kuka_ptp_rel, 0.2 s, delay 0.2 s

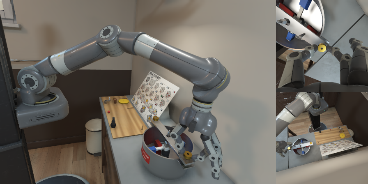R joints 34 57 -49 62 13 92 -32, 437 -586 158, 0 0 -100, 30 -95 0, 24, tips 0 -25 175, 30 94 176, 0 22 178, -30 94 176. Torso joints 778. Camera 24 -788 525, 58 73 -36, 80 -59 9

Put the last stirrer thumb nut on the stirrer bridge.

PTP_REL {A1 -1.79, A2 2.38, A3 -5.67, A4 -0.07, A5 3.73, A6 2.97, A7 20.91}
GRIP(9.1)
SET_torso({t1 -1.1})
